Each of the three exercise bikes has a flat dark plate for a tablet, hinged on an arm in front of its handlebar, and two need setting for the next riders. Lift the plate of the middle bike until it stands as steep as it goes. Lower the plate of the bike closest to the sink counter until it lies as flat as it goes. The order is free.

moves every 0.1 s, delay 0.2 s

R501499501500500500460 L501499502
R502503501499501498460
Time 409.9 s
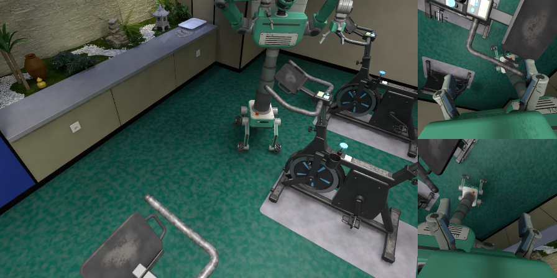C544 R588656672500600500400500503116e525625724 L695666643500600500400500503116e721608725

R505511500498503495460
R507520500497504490500 L500498501
R509528499496506486500 L500498501
R511533497495507484460
R512534497495507484469
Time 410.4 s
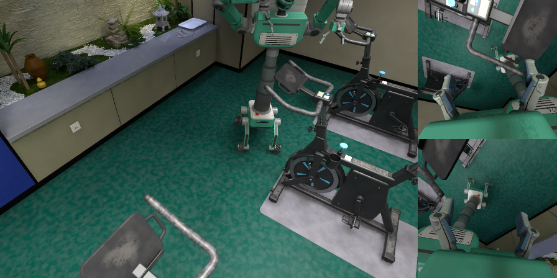C544 R590661672507600498400507506109e521628725 L695666643500600500400500503116e721608725

R513534497495507484500
R514534496494507483500
R515533495494508483500
R515533494495508483500
R517532493495507483500
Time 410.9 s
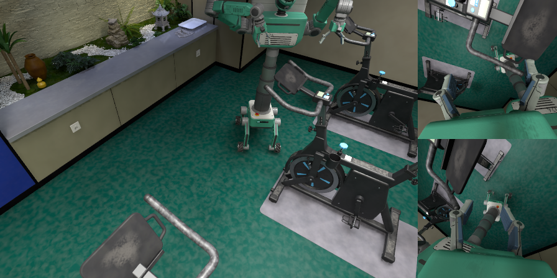C544 R596681669537592485410539517055e509639726 L695666643500600500400500503116e721608725

R518531492494507484500
R520530492494508484500
R521529491494508483500
R522528489494507483500
R523526487494507484500
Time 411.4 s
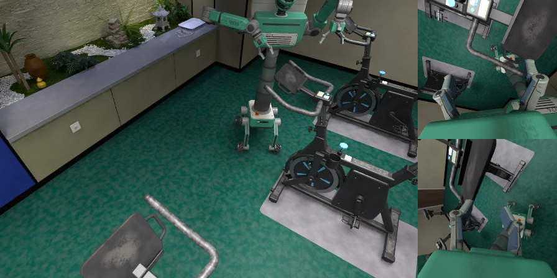C544 R605698665558576470428565524055e502651725 L695666643500600500400500503116e721608725

R525524487495507484500
R526521487495507484500e507528478
R527519487495506485500e504548475
R528517485495506486500e505562474
R527514483496505489500
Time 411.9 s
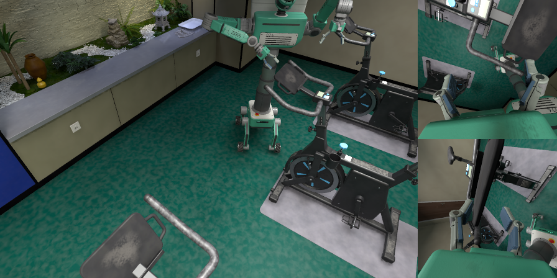C544 R618711657572554456453584525055e504659718 L695666643500600500400500503116e721608725

R526513483
R523510486
R517507490499501499500
R510504494
R505501499
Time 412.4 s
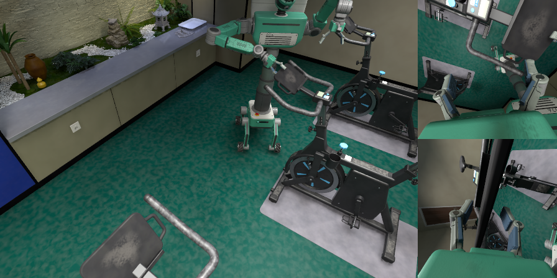C544 R629719650576543451464590524055e510680706 L695666643500600500400500503116e721608725

hold
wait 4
R500498501
hold
R501498502
R501498502
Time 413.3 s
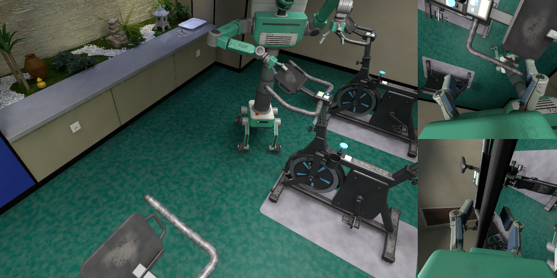C544 R632720648575542450465591524055e512683704 L695666643500600500400500503116e721608725

hold
R501498501500500500460
R501499501500500500460
R501499501500500500460
R500499501500500500460
R500498501500500501467
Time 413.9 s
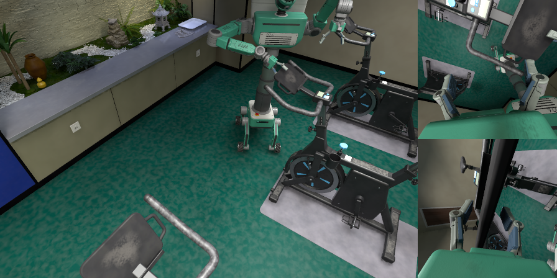C544 R632720648576542450465591524053e513683704 L695666643500600500400500503116e721608725

hold
hold
hold
hold
R501498500501500502500
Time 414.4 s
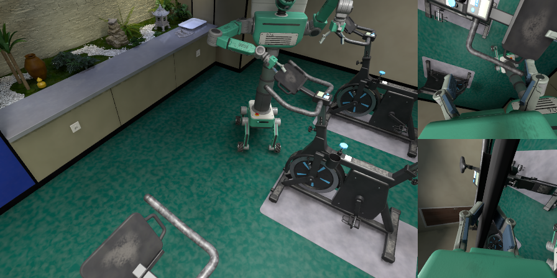C544 R632719648575543450465590524017e513682704 L695666643500600500400500503116e721608725

R503497499503500506500
R506493497506500510500
R508488495508500514500e530440492
R511485493510500516500e539434494
R512484491510501517500e542443496
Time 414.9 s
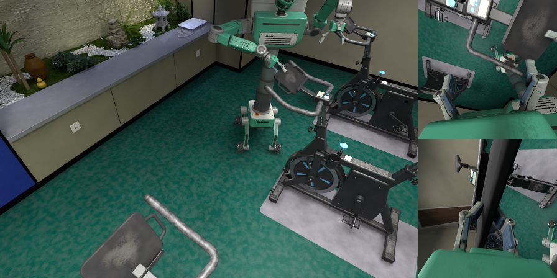C544 R632719648573548451460588526017e516673702 L695665643500600500400500503116e721608725

R513485490509501517500
R514486490509501516500
R514489490508501514500
R513491491506501512500
R511494492504501509500
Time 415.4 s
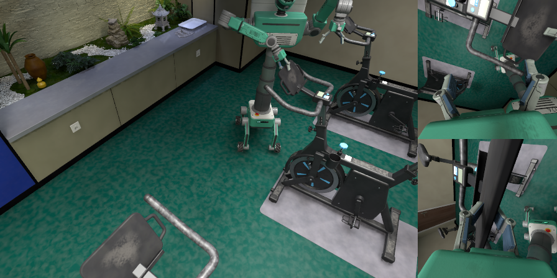C544 R636713645556575464438567541017e534649700 L695665643500600500400500503116e721608725

R510495493503501507500
R508497494501500504500
hold
hold
hold
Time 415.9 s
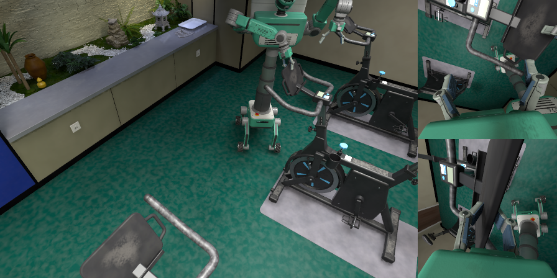C544 R640709643540588474427548549017e545647697 L695665644500600500400500503116e720608725

R505499496497500498538
R504499497495500495500
R503500497495500494500
R502499498495500494500
R500496499
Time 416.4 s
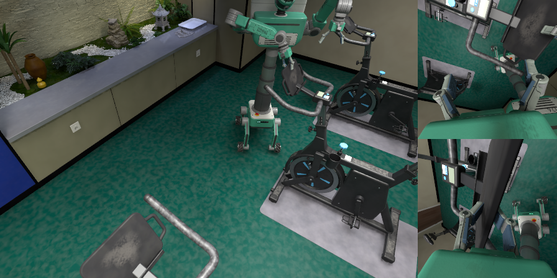C544 R640709643542587473428550548017e544647697 L695665644500600500400500503116e721608725

R497492505
R490480510499500499500
R483470514
R477461516
R476458517
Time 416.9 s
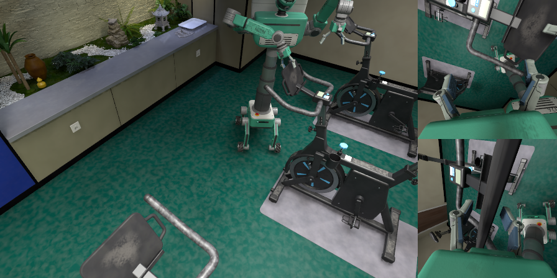C544 R639706643547582468431557545055e539646699 L696666643500600500400500503116e721608725

R477459517
R479462516
R484471512
R490479508
R495489505
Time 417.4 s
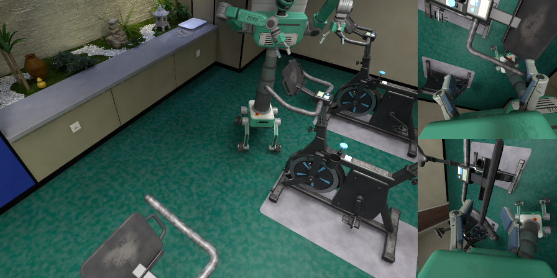C544 R627686651548582467432558545055e526640710 L695666643500600500400500503116e721608725

R499495502
hold
hold
hold
B502497500
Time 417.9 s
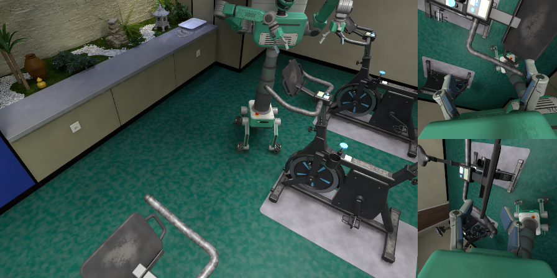C544 R624681653548582468432557545055e524638712 L695666643500600500400500503116e721608725

B506491500
B511485500
B516478501
B520472501
B524466501
